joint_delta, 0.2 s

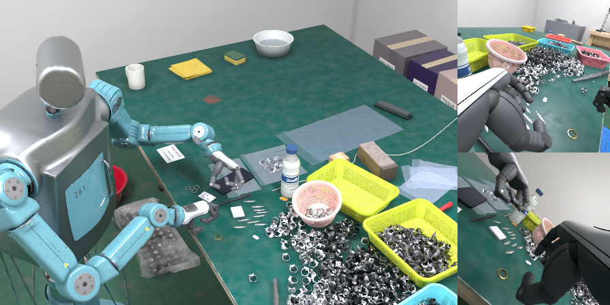R joints 39 4 -68 97 2 -47 30, 432 171 80, 27 33 -90, 58 70 43, 20, tips 16 22 106, 17 71 108, 6 43 75. L joints -8 33 21 111 78 -58 15, 435 317 103, 13 -75 -64, -98 -18 0, 21, tips 17 -22 107, 17 -71 108, 6 -44 74. Torso joints 278. Camera 980 -1091 1311, -29 77 -57, 94 34 -1

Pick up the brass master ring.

R525473492459536466488501t500500500i500499500m500500500 L500501501499500499500501t500500500i499500499m500500500
